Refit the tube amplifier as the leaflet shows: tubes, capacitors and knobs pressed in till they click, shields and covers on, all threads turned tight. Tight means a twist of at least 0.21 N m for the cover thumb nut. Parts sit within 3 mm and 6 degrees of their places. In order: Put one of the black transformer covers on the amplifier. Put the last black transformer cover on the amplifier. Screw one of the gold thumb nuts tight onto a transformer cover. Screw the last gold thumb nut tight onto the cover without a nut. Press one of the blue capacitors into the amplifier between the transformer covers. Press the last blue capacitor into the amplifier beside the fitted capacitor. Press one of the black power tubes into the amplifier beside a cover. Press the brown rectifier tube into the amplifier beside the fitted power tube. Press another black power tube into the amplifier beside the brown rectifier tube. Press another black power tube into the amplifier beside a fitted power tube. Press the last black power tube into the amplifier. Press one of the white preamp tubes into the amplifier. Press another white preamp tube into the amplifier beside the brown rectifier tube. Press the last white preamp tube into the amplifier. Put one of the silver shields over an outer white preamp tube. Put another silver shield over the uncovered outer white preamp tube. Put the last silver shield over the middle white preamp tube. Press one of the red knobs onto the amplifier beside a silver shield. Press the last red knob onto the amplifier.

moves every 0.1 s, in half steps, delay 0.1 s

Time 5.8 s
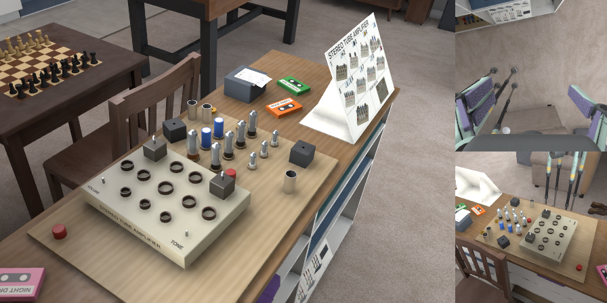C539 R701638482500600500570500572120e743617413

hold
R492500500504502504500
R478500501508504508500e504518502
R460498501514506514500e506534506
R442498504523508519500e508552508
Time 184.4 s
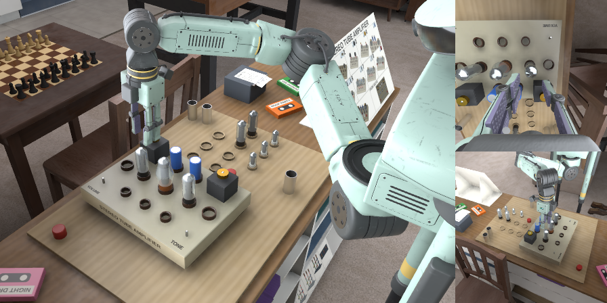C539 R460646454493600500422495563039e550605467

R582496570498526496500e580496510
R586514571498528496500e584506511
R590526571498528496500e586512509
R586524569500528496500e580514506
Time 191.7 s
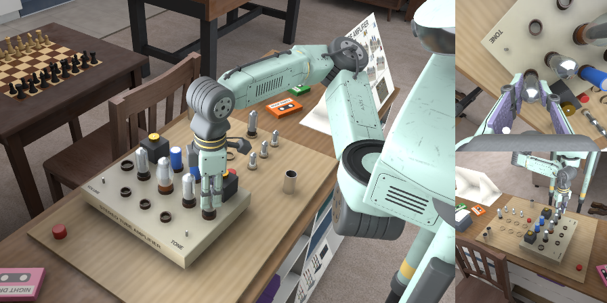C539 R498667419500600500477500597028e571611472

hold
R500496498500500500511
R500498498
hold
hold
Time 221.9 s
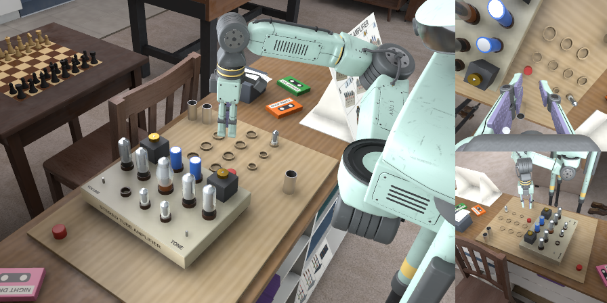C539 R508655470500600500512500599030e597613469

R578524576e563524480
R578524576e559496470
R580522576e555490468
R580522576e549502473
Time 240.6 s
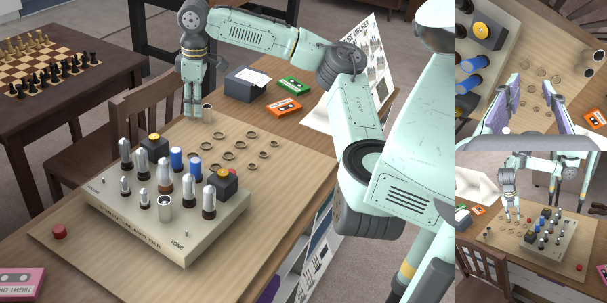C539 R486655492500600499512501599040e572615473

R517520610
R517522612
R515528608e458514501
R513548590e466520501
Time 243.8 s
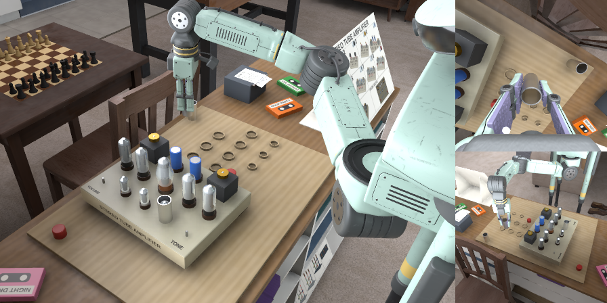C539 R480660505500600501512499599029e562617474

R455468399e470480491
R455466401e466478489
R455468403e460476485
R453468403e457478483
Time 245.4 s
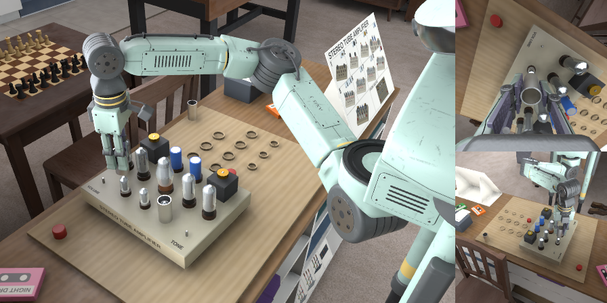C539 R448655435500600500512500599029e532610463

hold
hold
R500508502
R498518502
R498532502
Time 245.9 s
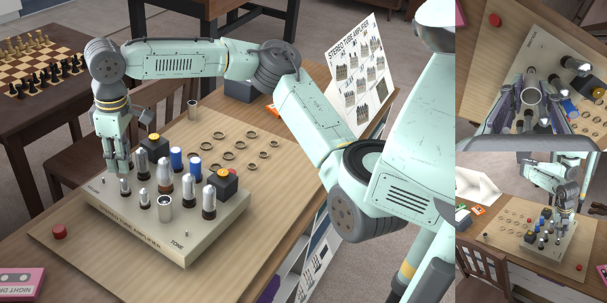C539 R448657435500600500512500599029e532610463

R498542500
R500548502
R500548500e504518508
R500538500
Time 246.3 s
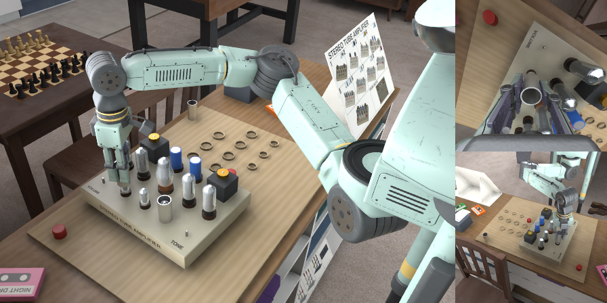C539 R447663435500600500512500599029e532615464

R500524500
hold
hold
hold
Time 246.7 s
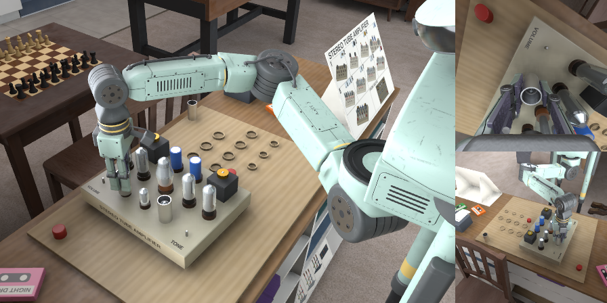C539 R447671435500600500512500599029e532617465

R500506500
R500512500
R500512500
R500506500500500500511
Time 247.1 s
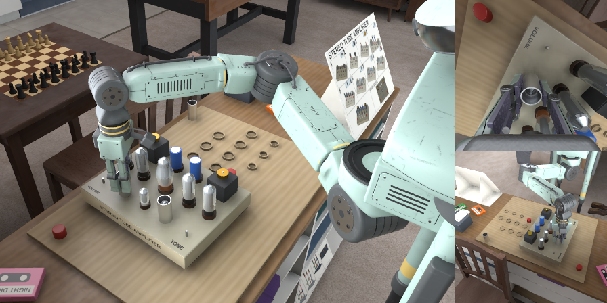C539 R447672435500600500512500599029e532617465

hold
hold
hold
hold
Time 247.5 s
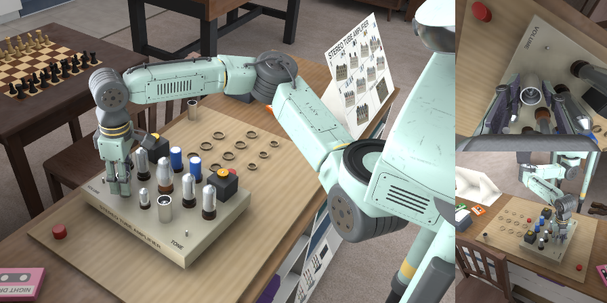C539 R447672435500600500512500599040e532618465

hold
R500476500
R500448500
R500416502e502458488
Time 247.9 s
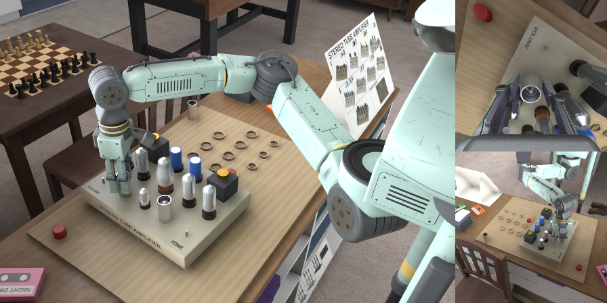C539 R447669435500600500512500599040e532617465

R504404508e502450484
R511402530e512456490
R518416555e522468497
R527450583e534484509
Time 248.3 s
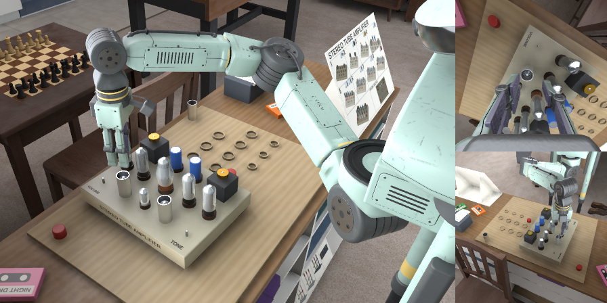C539 R449650439500600500512500599040e533609463

R533484599e543502519
R535510607e545512523
R535522607e543518523
R535526607e539522521
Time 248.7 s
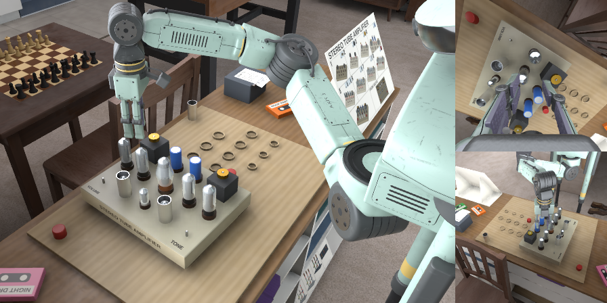C539 R454647456500600500512500599040e542608466

R535526607e537520517
R535526607e530518515
R535524605e526518513
R535522605e522514509
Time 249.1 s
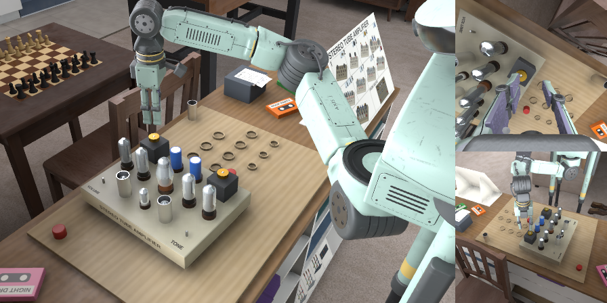C539 R461652478500600499512501599040e549612470

R535524607e514516508
R533524605e508516506
R535526607e500518506
R535526607e490516504
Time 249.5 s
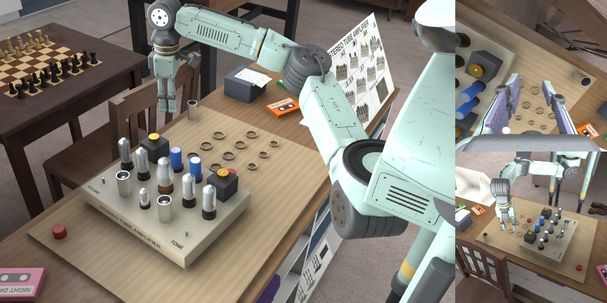C539 R468657500500600499512501599040e552616472

R535524605e484516500
R533522603e472514497
R533526605e456518493
R527538593e448520490
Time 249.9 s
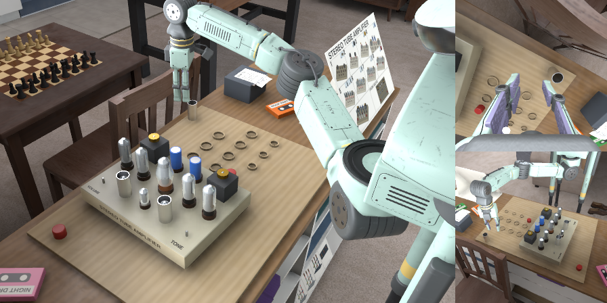C539 R477663524500600499512501599040e548619472

R522550577
R513554548
R505550524
R498528506
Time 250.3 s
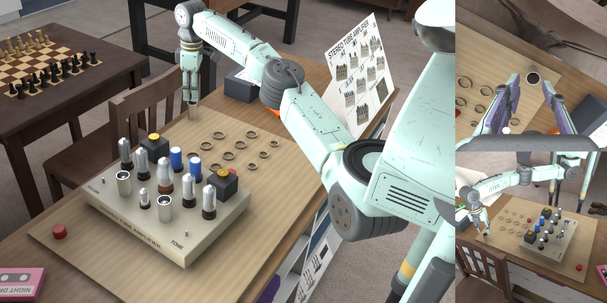C539 R481672538500600499512501599040e538624469

hold
hold
hold
R498524500
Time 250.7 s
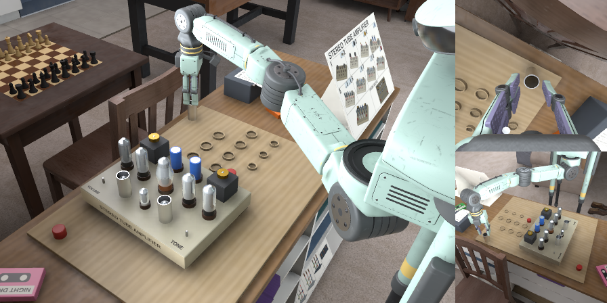C539 R481675538500600500512500599040e539626470

R498546500
R498558500
R500550500500500500480
R498532500
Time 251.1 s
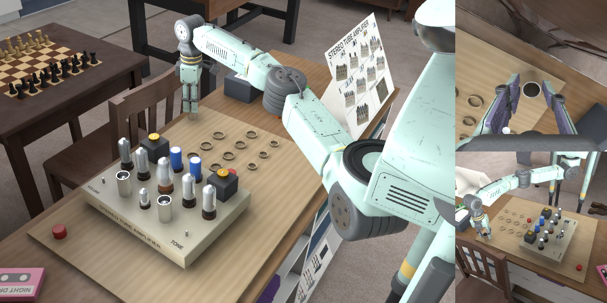C539 R481682538500600500512500599040e541630471

R500514500
hold
hold
hold
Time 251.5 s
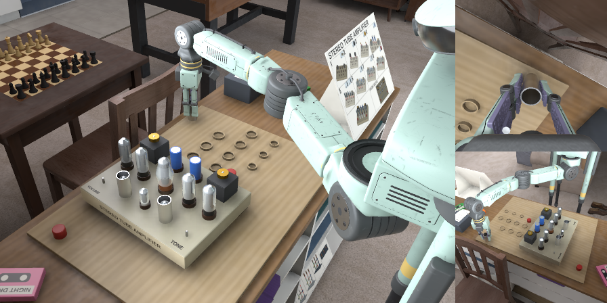C539 R481686538500600500512500599030e542632472

hold
hold
R500476498
R500448494
R495418476e510454500
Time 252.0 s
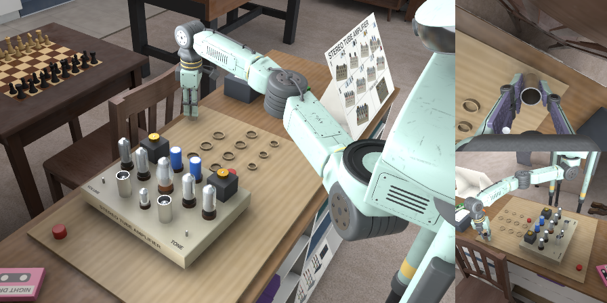C539 R481685538500600500512500599029e542632472

R491414454e526450503
R486424426e552456506
R483444404e556468510
R483460392e556474506
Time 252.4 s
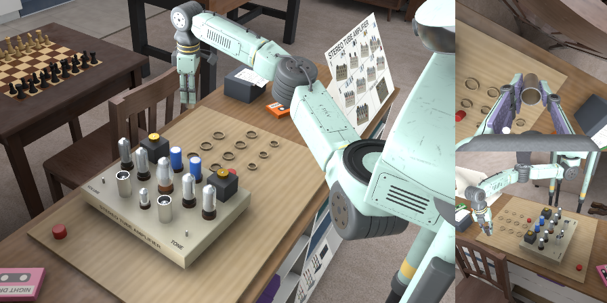C539 R479670532500600501512499599029e548623472

R481466389
R479466385
R479468389
R479466387e508478496
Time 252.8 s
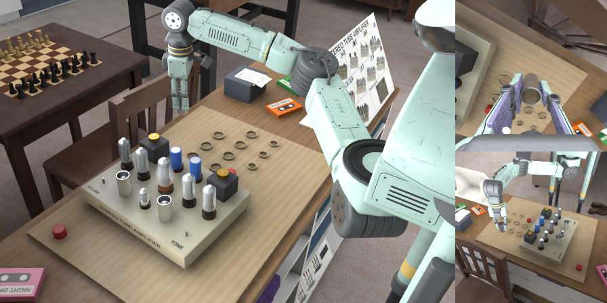C539 R475661507500600501512499599029e557618473

R479466387e502474494
R479466389e496474492
R479468389e490480492
R479466389e484478490
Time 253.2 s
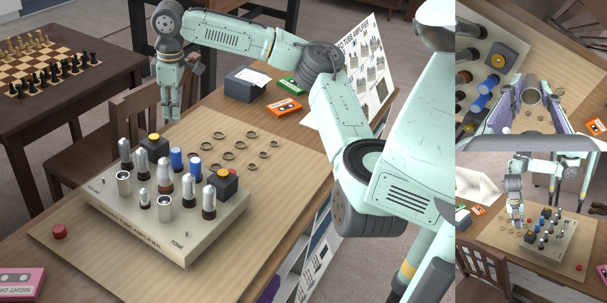C539 R472655487500600501512499599029e559613472

R479466385e478474487
R479466387e474472485
R479468389e467474483
R479466389e463472481
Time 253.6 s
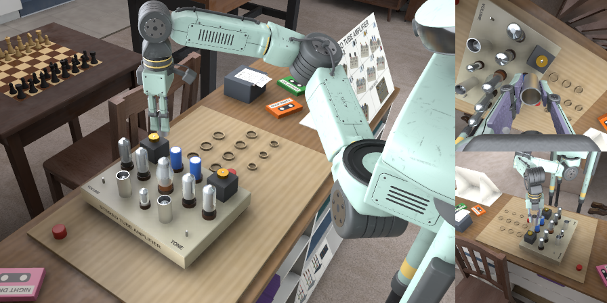C539 R467648462500600501512499599029e555608470

R481468389e459474479
R481482391e457478479
R479500391e455486479
R483538410e464504489
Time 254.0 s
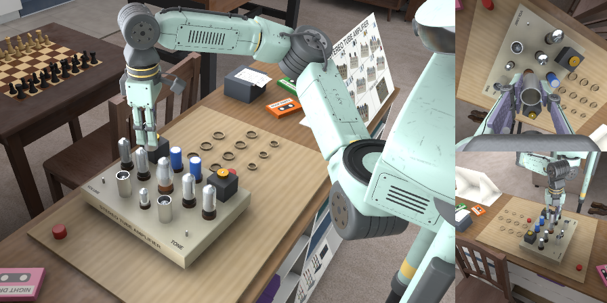C539 R463642439500600501512499599029e547602465

R488568436e474522501
R493574468e486532510
R498558490e496524510
R500532498
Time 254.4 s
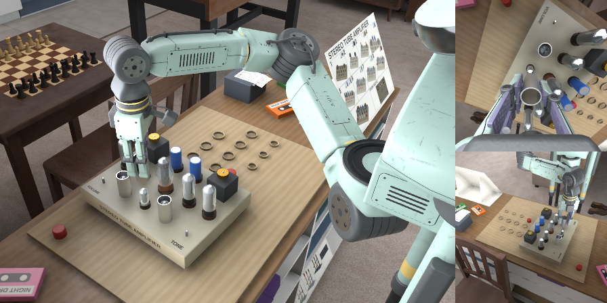C539 R461652425500600501512499599029e541605464

hold
hold
hold
R498508502
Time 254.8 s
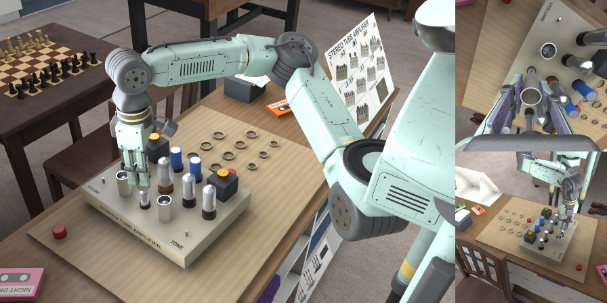C539 R461656425500600500512500599029e541607465

R498518502
R498532502
R500544502
R500548500
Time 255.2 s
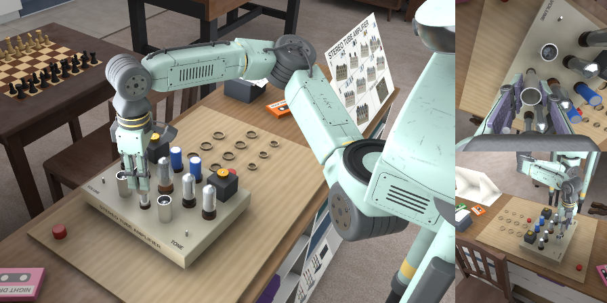C539 R460661426500600500512500599029e541608466

R500548500e500518506
R500536500
R500524500
R500512500
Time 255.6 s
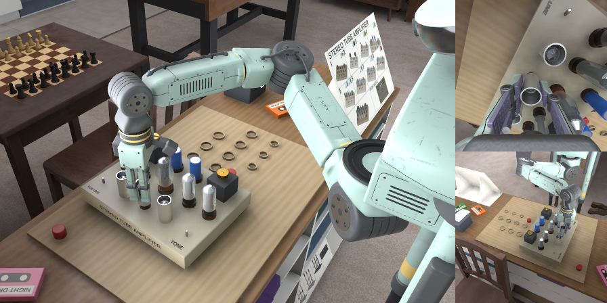C539 R460670425500600500512500599029e540612467

hold
R500500500
hold
R500500500
R500506500
R500510500
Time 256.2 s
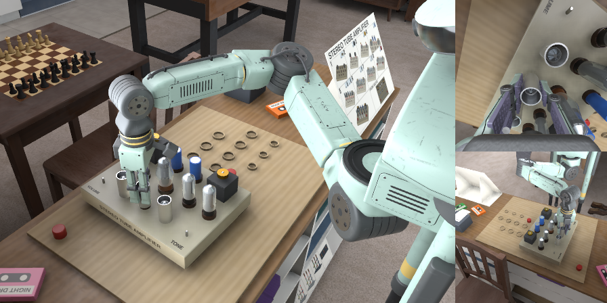C539 R460671426500600500512500599029e540613467

R500510500
R500506500500500500511
hold
hold
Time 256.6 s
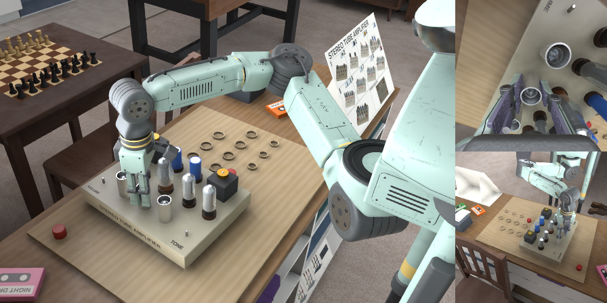C539 R460672426500600500512500599033e540614468

hold
hold
hold
R500478500
R498452500
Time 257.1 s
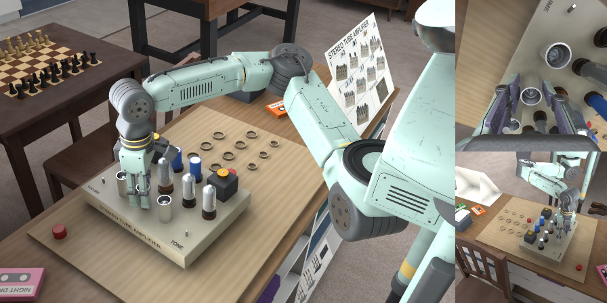C539 R460672426500600500512500599040e540614468

R492424498e496464486
R480414495e483458478
R450428488e455466467
R421452482e429482458
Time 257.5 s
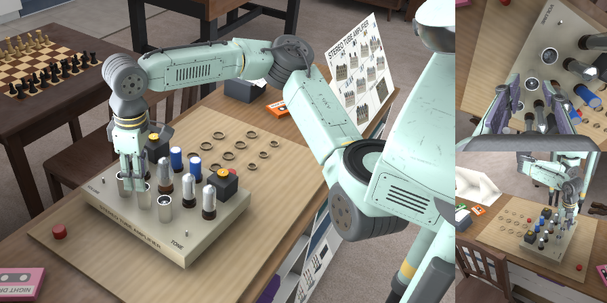C539 R459659425500600500512500599040e539608465

R405494479e417500454
R399518477e413514453
R401534475e415524453
R399538477e416528446
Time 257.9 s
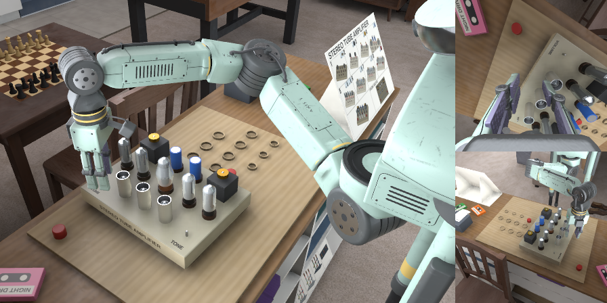C539 R438656420501600500512500599040e523607456

R399540477e420530440
R403542479e424532436
R417552480e436534442
R431564484e449538452
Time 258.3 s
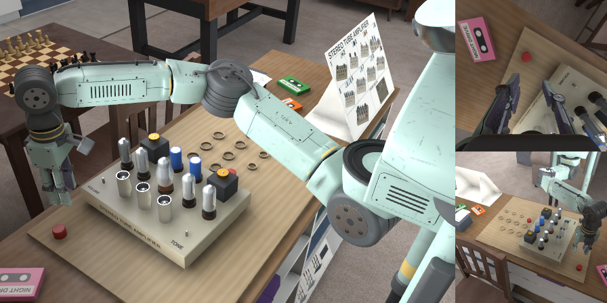C539 R419663416501600500512500599040e506613443

R458562491
R480550497
R496530502
hold
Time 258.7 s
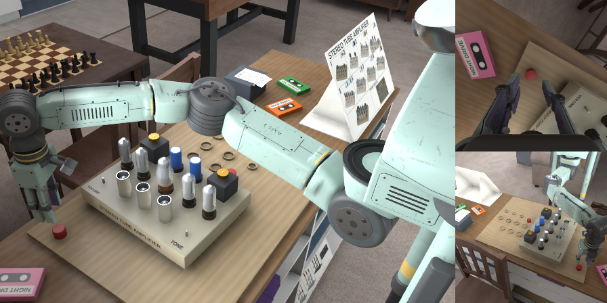C539 R411674414501600500512500599040e498620436

R500502500
hold
R500504500
R504518498
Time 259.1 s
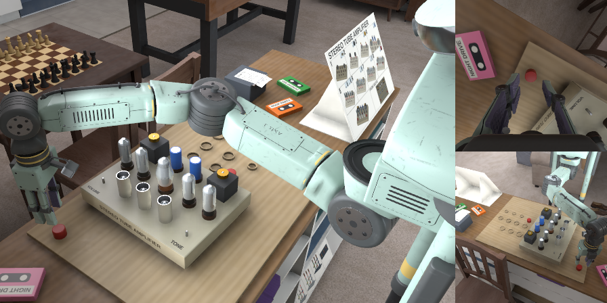C539 R411675414500600500512500599040e498621437

R506534496
R506554496
R502564498e500526508
R500560498e502522506
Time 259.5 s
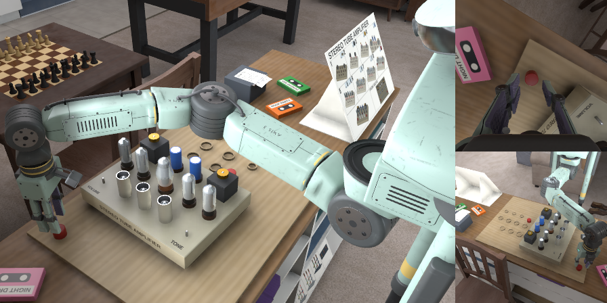C539 R412683413500600500512500599040e499624439

R498544500500500500477
R500524500
R500512500
hold
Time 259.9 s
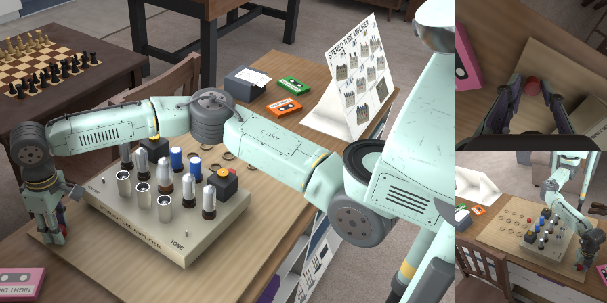C539 R412691413500600500512500599037e498628439

hold
hold
hold
hold
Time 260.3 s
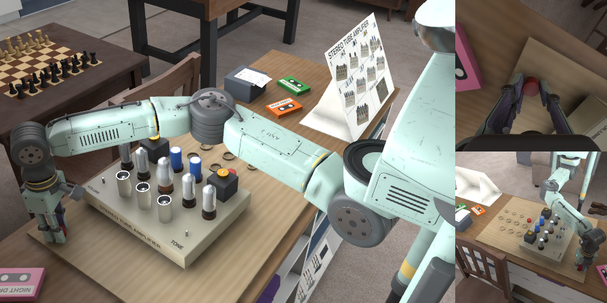C539 R412691413500600500512500599028e499628439

R500478500
R504452504
R513426520
R525418539e529456523
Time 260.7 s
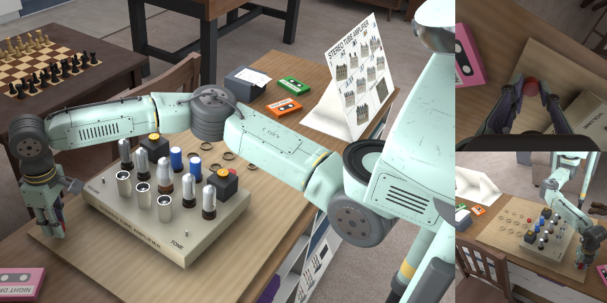C539 R413685414500600500512500599028e499626439

R540428561e543456539
R550442575e555464548
R554452580e560474550
R557456584e561478548
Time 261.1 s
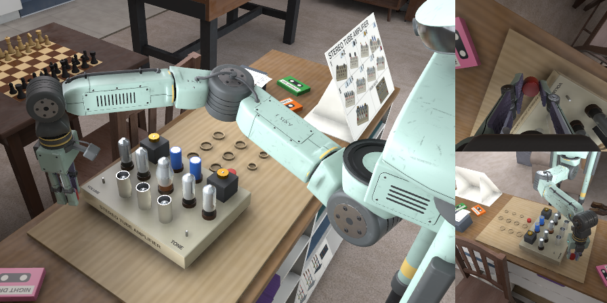C539 R420672424499600500512500599028e507618447

R557468582e561486546
R550488575e553492538
R531514549
R515530522
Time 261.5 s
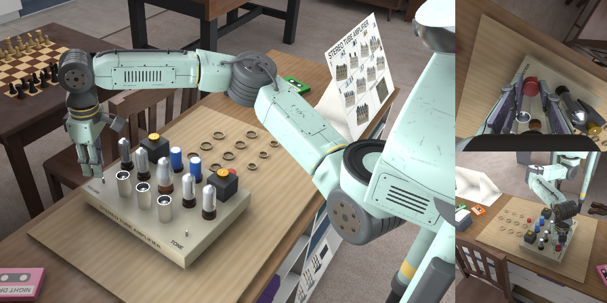C539 R431666441500600500512500599028e519615456

R502526504
R500512500
hold
hold
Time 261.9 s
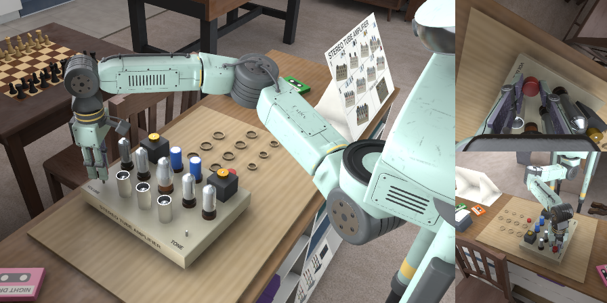C539 R432670444500600500512500599028e521617458

R498500500500500496500
R496502500502500492500
R498506500502500492500
R500512500
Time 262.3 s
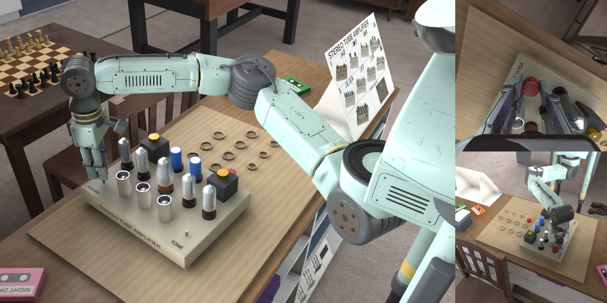C539 R432671444504600501512499599028e520617457

R500514502
R500518500
R500518500
R500518500
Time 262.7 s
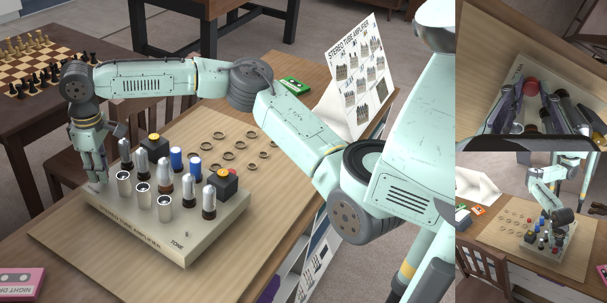C539 R432674444505600501512499599028e518618457

R500516500
R500518500
R500518500
R500518500
